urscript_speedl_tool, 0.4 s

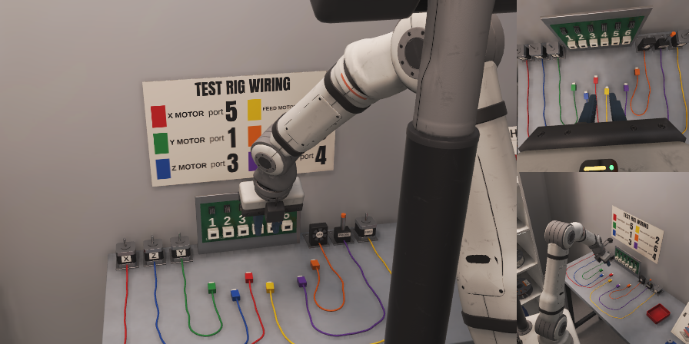R 11 581 980, -8 91 41, 98 -1 20, 24. Camera 1597, 0 43 90, 100 1 0

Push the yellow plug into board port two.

speedl(in_tool([-0.038, 0.000, 0.082, 0.00, 0.00, 0.00]), a=5)
rq_move(200)
